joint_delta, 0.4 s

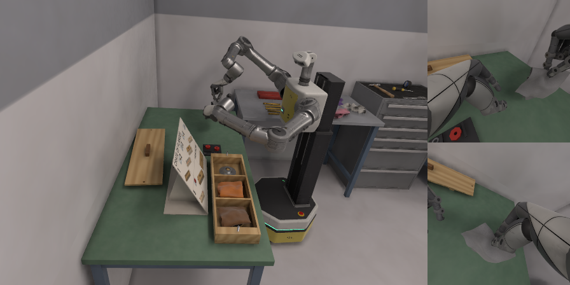R joints 119 49 -95 101 -95 84 -80, 590 -67 226, 0 0 -100, 91 -42 0, 0, tips 17 39 135, 18 55 136, 7 49 68, -11 47 60. L joints 65 61 -54 94 -72 47 -150, 624 73 176, -27 -63 -73, -93 38 2, 14, tips 15 -29 134, 16 -72 135, 7 -47 80, -11 -43 71. Torso joints 610. Base. Camera 828 1554 866, -13 -85 -51, -99 11 7

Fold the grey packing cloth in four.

R490526494500490493482500t504533485i506468483m500500500r500500500 L473428519440543492431501t500500500i500501500m500500500r500500500 B500500500
